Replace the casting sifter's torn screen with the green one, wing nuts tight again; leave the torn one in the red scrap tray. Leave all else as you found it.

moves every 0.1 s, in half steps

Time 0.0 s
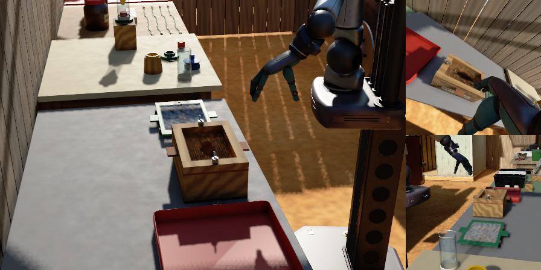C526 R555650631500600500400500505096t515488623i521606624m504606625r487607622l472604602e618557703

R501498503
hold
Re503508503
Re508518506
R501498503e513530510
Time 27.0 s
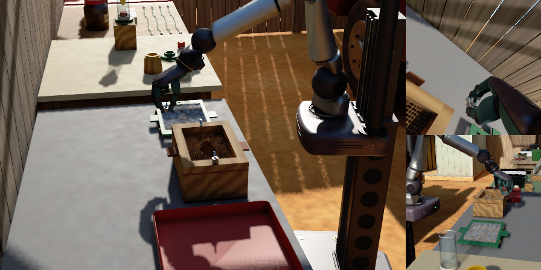C526 R472672663496600500401496485008t516533624i524556626m507555625r490543556l478542551e582581684

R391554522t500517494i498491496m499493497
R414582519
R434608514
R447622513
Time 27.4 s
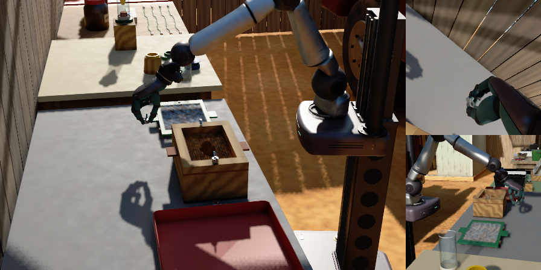C526 R458685666495600499401495485007t515533624i524556625m506555626r490543556l478542551e565589683

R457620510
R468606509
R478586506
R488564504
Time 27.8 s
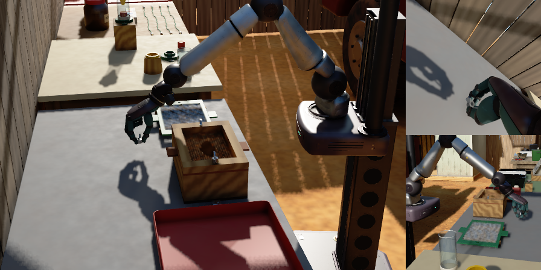C526 R452702667495600499401495485007t515533624i524556625m506556626r490543556l478542551e553597683

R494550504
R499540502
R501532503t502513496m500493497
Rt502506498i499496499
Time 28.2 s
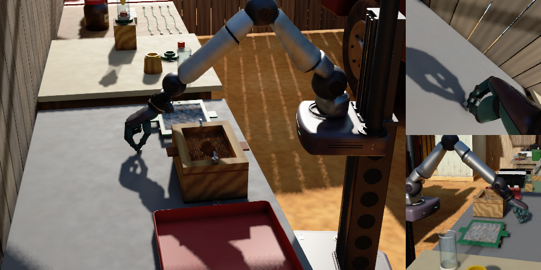C526 R451707667494600499401494485000t515543621i523551624m506550622r490543556l478542551e549601683

Rt502506498
Rt501506498i499495498
Rt501507498i499494498
R507516503
Rt501506498i499495498
R507518503t501497501i500504501m500506502r500499502l500499501
R507520503t500479503i502519502m501520503r500497506l501497503
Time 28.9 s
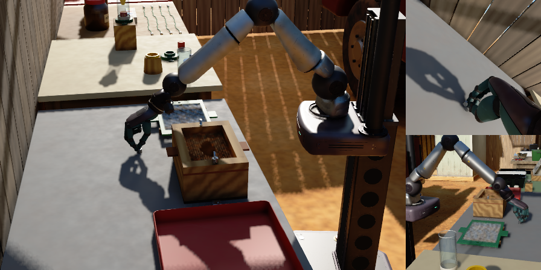C526 R451707667494600499401494485000t515544621i524552625m506550622r490543556l478542551e549601683

Rt500467503i501527501m501531503r500498506l501499505
R506516502t500463504i500524500m500525502r500499505l501499504
R509500504t500460504i499516499m499516500
R513482501t501461502r500500502l500500502
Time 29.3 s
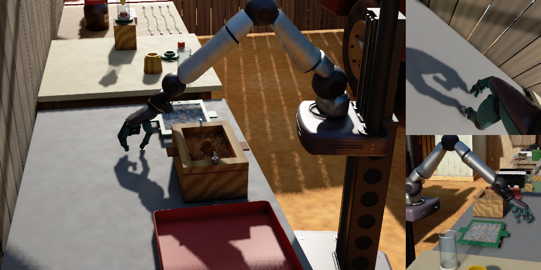C526 R451706667494600499401494485038t515528622i524581626m506581625r490541563l479540556e548601683

R518454492t501462500m500504500r500500502l500500502
R524424478t502472498r500500502
R527390459500500500500t500499500r500500502l500500502
R537380446t499514502e577454454
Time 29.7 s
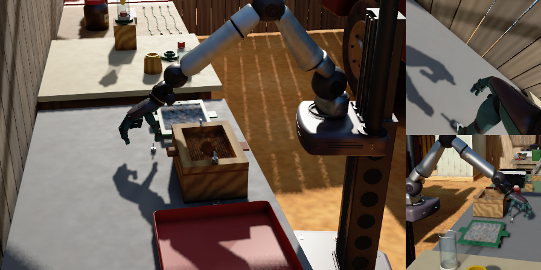C526 R453699665495600499401495485079t516491622i524584625m506584625r490541565l478540558e555596681

R544380436t499517502
R546384430l501499500
R551400424501500498500t500505500
R556420415
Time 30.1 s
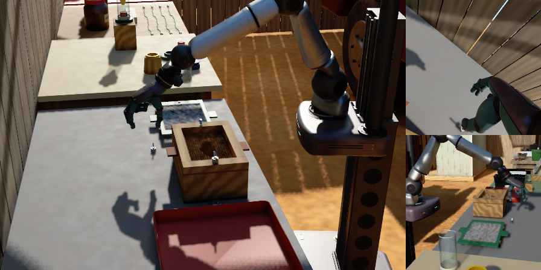C526 R459681655495600500401495485062t515508624i524584625m506584625r490541566l479539559e568589674

R564446403
R571468391499500497500
R576486384
R577494380500500496500
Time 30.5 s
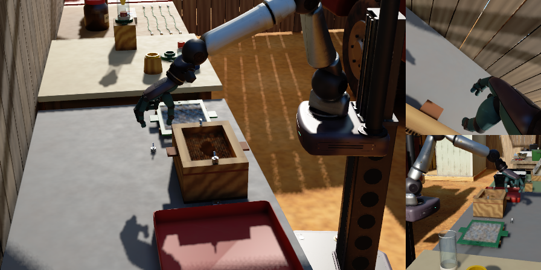C526 R471672636497600500401497485060t515509624i524584625m506584625r490541566l479539559e578587667

R578496378
R578496378
R580498379501500498500
R579498381501500498500
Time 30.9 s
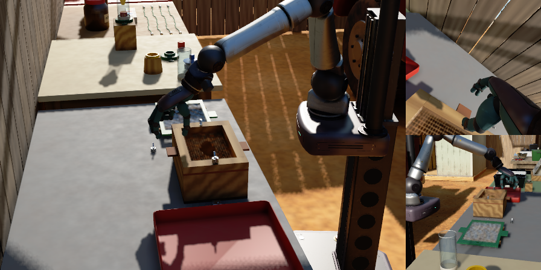C526 R481672619498600500401498485060t515509624i524584625m506584625r490541566l479539559e585588659

R575500386
R569498394501500498500
R556498415
R543498438
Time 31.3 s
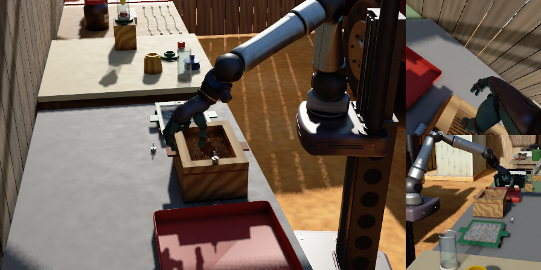C526 R494672599499600500401499485060t515509624i524584625m506584625r490541566l479539559e591590652

R525498465499500497500
R513498484
hold
R504500502500500500500
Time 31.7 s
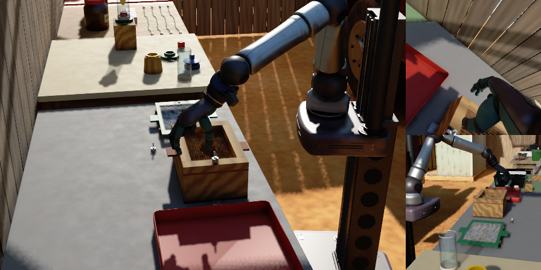C526 R497672595500600500401500485060t515509624i524584625m506584625r490541566l479539559e592591650

hold
hold
R502514501
R502528501
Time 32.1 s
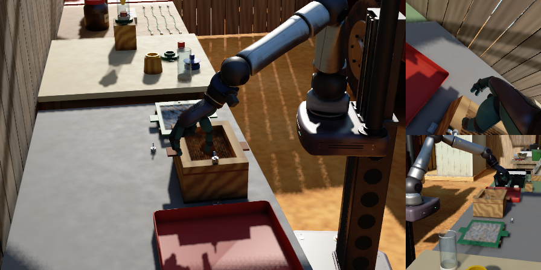C526 R497673595500600500401500485060t515509624i524584625m506584625r490541566l479539559e592591650

R502542501
R502542501
R505530493
R509516484
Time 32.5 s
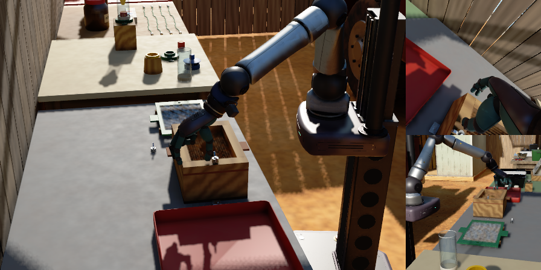C526 R497679594500600500401500485060t515509624i524584625m506584625r490541566l479539559e591593648

R523504475
R537500474
R551498486
R554498505
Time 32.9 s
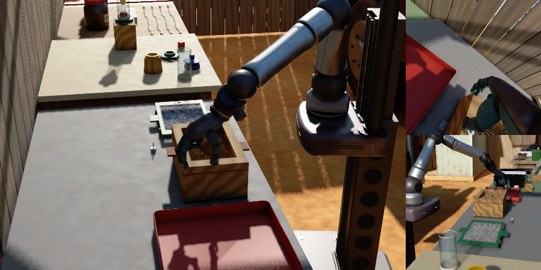C526 R502680590500600500401500485058t514512624i524584625m506584625r490541566l479539559e594593646

R550498527
R535498542t501496500
R513498553
R492498555t498496500
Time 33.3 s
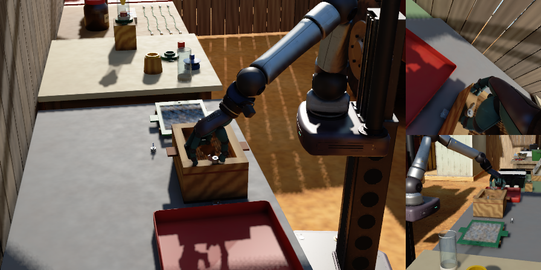C526 R507679596500600500401500485059t518510624i524584625m506584625r490541566l479539559e598590650

R473498545
R457498532t496498500
R449498509t496500500
R447498487t495502500
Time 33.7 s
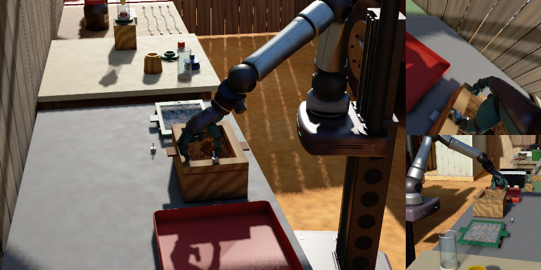C526 R501679600500600500401500485065t515504624i524584625m506584625r490541566l479539559e595589652

R461498464t496504500
R479498450t498506500
R507498447t501506500
R529498451t503507500e520514473
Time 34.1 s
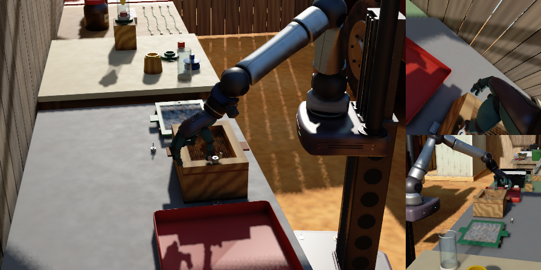C526 R497679593500600501401500485062t509507624i524584625m506584625r490541566l479539559e591593648

R548498468t505505500
R557498487t506504500
R556498512t507501501
R547498532t507497501
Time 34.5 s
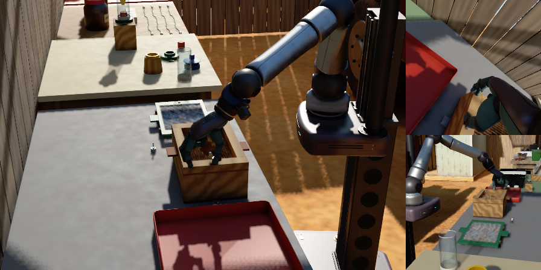C526 R505679591500600500401500485054t516516624i524584625m506584625r490541566l479539559e596592647

R527500550t505494501
R507498557t501494500
R483498551t499494500
R464498541t496494500
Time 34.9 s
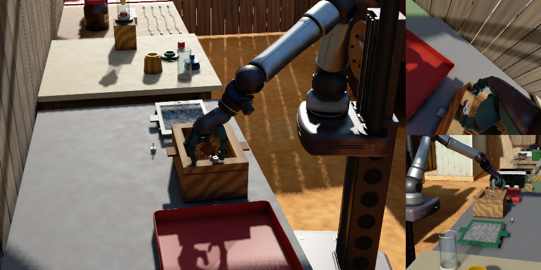C526 R507679598500600500401500485059t521511625i524584625m506584625r490541566l479539559e599589652

R450498521t494496500
R446498500t493499500
R454498475t494503500
R468498457t495505500
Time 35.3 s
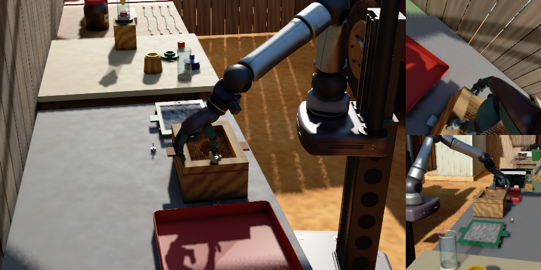C526 R498679599500600501401500485066t513503624i524584625m506584625r490541566l479539559e593591650

R493498448t498507500
R516498446t501508500
R538498459t504507500
R553498476t506506500
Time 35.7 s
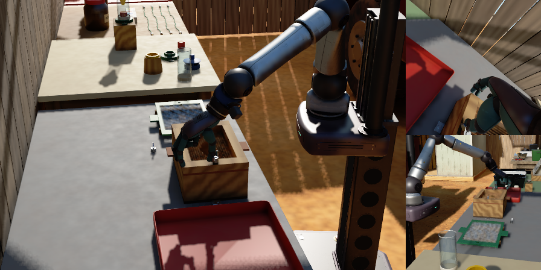C526 R500679591500600501401500485058t509511624i524584625m506584625r490541566l479539559e593594646

R556498501t507503500
R552498521t508499501
R538500535t507495501
R522500537t503494501
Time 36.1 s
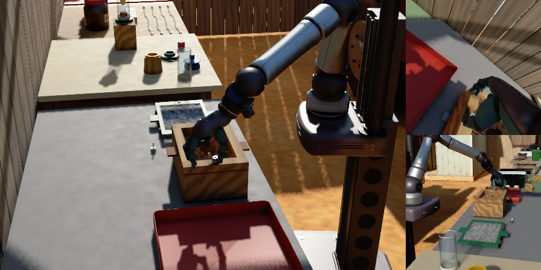C526 R507679593500600500401500485055t519514624i524584625m506584625r490541566l479539559e598591649

R509498530t500494500
Rt498494500
Rt496495500
Rt495496500
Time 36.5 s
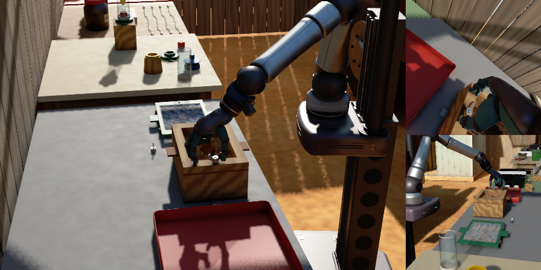C526 R507679596500600500401500485060t519509625i524584625m506584625r490541566l479539559e599590651

Rt495497499
Rt495498499
Rt495498499
Rt495499500
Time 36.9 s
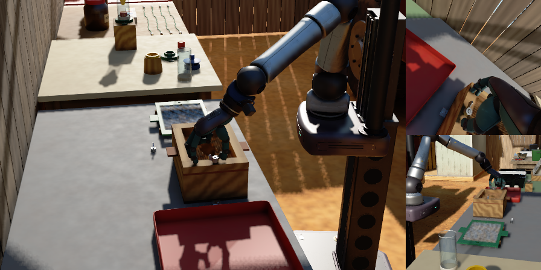C526 R507679596500600500401500485062t516507624i524584625m506584625r490541566l479539559e599590651

R499498508t495500500
R498498516
R488498525t496501500
R476498533t497501500
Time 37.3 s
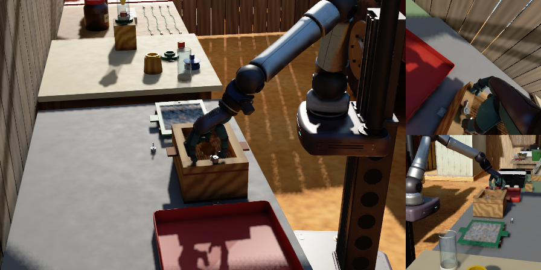C526 R506679598500600500401500485063t514507624i524584625m506584625r490541566l479539559e599589652

R461498527t497502500
R452498513
R451498488t499504500
R458498465
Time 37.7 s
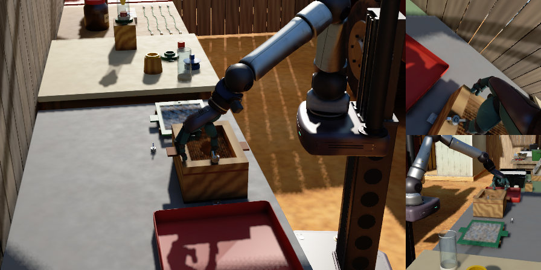C526 R499679600500600501401500485063t510506624i524584625m506584625r490541566l479539559e594590651

R477498452t503505501
R500498446t504505501
R524498452t505504501
R545498464t506503500
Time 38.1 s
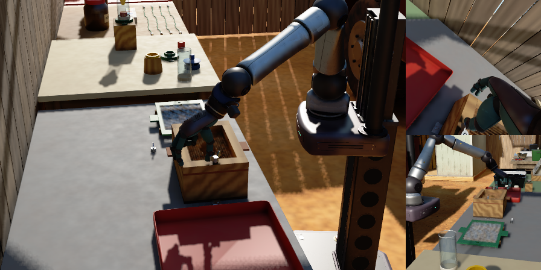C526 R498679593500600501401500485058t511511625i524584625m506584625r490541566l479539559e592593647

R555498486t506501500
R557498508t506498500
R548498530t504496500
R531498545t502495500
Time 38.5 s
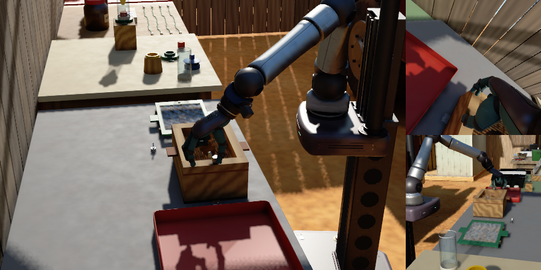C526 R506679592500600500401500485056t519514625i524584625m506584625r490541566l479539559e597591648

R510498554t499494500
R489498554t497494500
R469498544t496495500
R454498529t495497499
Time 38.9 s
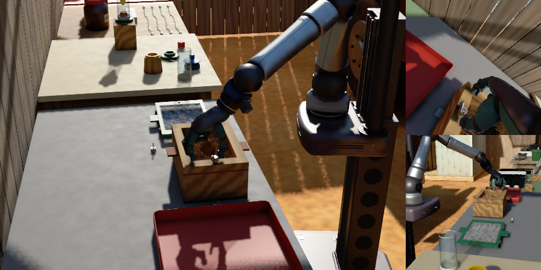C526 R505679600500600500401500485063t519506625i524584625m506584625r490541566l479539559e598589652

R448498505t494499499
R449498483t494502500
R463498463t495505500
R484498450t498507500
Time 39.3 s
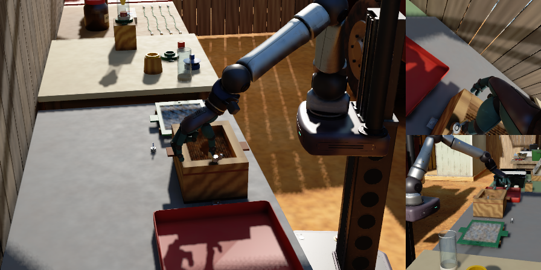C526 R497679597500600501401500485066t511504624i524584625m506584625r490541566l479539559e592591650

R509498447t500508500
R532498453t503508501
R549498470t505506501
R558498491t507504501e541492500
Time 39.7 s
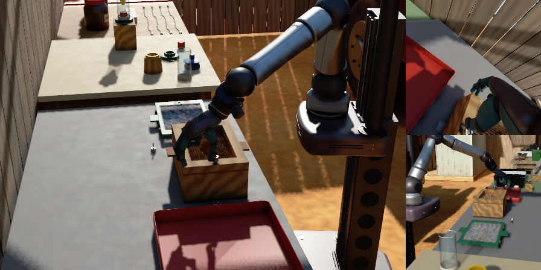C526 R501678591500600500401500485056t510514624i524584625m506584625r490541566l479539559e593593647

R555500514t508501501
R541498536t504498500
R521498550t500497500
R500498554t499497500
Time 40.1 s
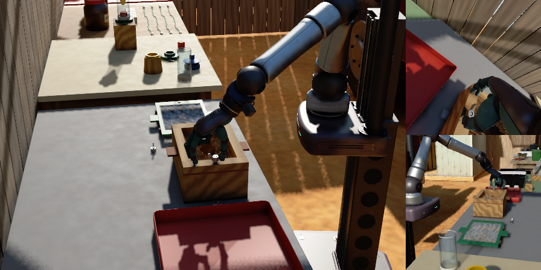C526 R507678594500600500401500485058t516512624i524584625m506584625r490541566l479539559e599590650

R485500546
R475498535
R485500520
R503498508
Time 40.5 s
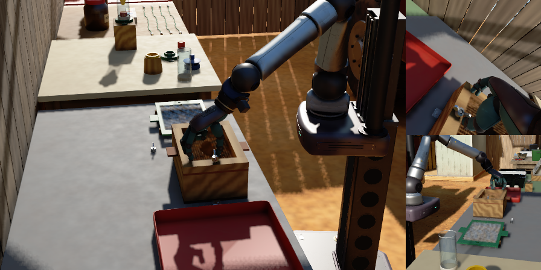C526 R504679601500600500401500485060t515510625i524584625m506584625r490541566l479539559e598589652

R517500501
R518498499
hold
hold
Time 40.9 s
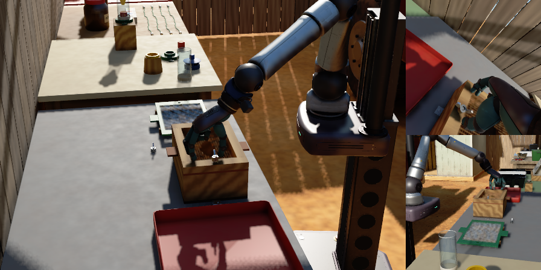C526 R506679600500600500401500485060t515510625i524584625m506584625r490541566l479539559e599588653

hold
R513500495498500504500t500505500i500495500m500495500
R524500488500500506500
R534500481499500508500i500495500m500495500
R534500481499500508500t500504500i500495500m500495500
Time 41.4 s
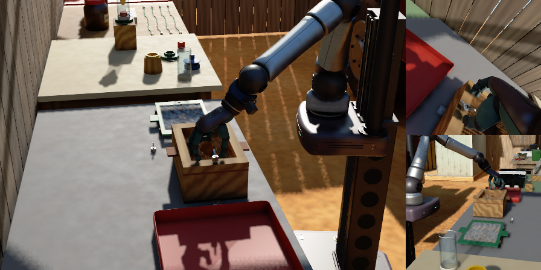C526 R509679598498600500401498485050t515514625i524579625m506580625r490541566l479539559e602588652

R524500488t500504500i500495500m500495500
Rt500504500i500495500m500495500
R506498500499500502500t500504500i500495500m500495500
Rt500504500i500495500m500495500
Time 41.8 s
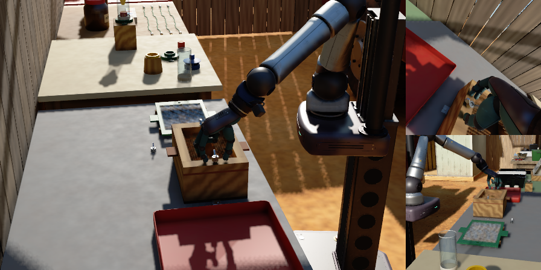C526 R512679597495600499401495485039t515519625i524573625m506573625r490541566l479539559e605589651

Rt500505500i500495500m500495500
Rt499505500i500495500m500495500
Rt499505500i500495500m500495500
Rt500505500i500495500m500495500
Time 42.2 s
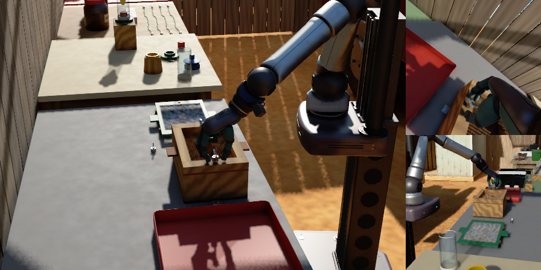C526 R512679597495600499401495485027t515525625i524566625m506567625r490541566l479539559e605589651

Rt500505500i500495500m500495500
Rt500506500i500495500m500495500
Rt500505500i500495500m500495500
Rt500506500i500495500m500495500
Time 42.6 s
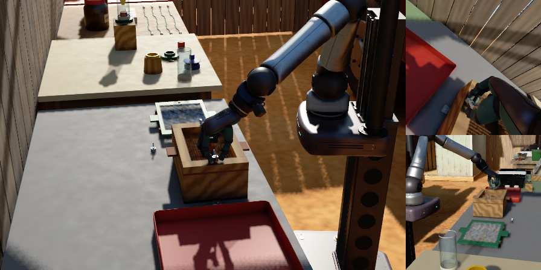C526 R512679597495600499401495485014t515531625i524560625m506560625r490541566l479539559e605589651

Rt500506500i500495500m500495500
Rt500502500i500498500m500499500
Rt501508497i499497498m500497498r500500499
Rt501515494i498494497m500494496r500500497l500500498
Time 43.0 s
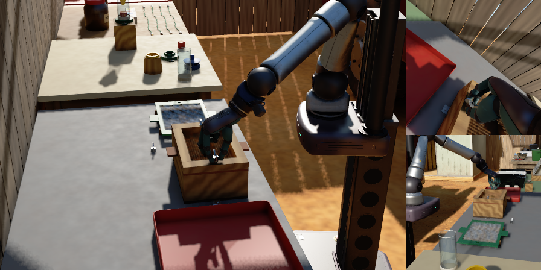C526 R512679597495600499401495485011t515533625i524558626m506558626r490541566l479539559e605589652

Rt502519493i498492497m500492496l501500497
Rr500500497
Rr500500497l501501497
Rr500500497
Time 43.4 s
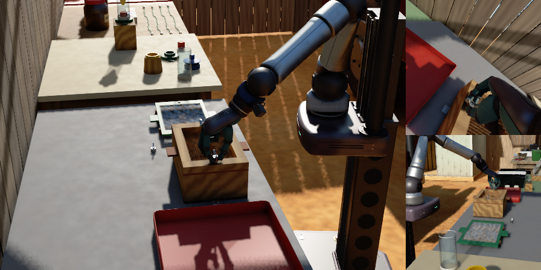C526 R512679597495600499401495485009t515534624i524558625m507558625r490540562l479539556e605589651

Rr500500497l500500498
Rr500500497l500500498
hold
hold
R499492502r500501498l500501499
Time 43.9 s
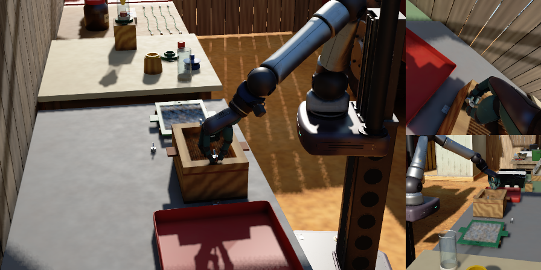C526 R512679597495600499401495485009t515534624i524558625m507558625r490540558l479540553e605589651

R499486502
R500478500
R502472501r499501499l500501499
R502466501
